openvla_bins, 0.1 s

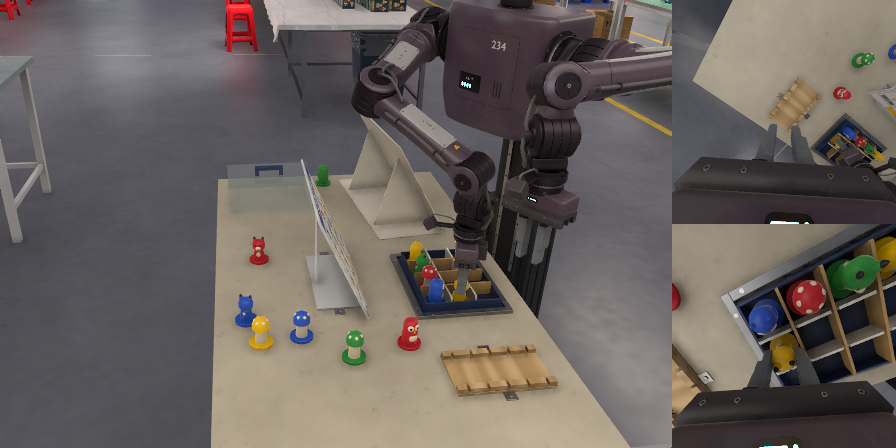R 287 139 1468, -3 89 46, 20 -44 88, 31. L 327 48 1081, -3 89 46, -66 -36 66, 20. Base. Camera 840, 3 -89 -46

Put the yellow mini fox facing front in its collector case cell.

128 129 128 128 128 128 100 128 128 128 128 128 128 47 128 128 128
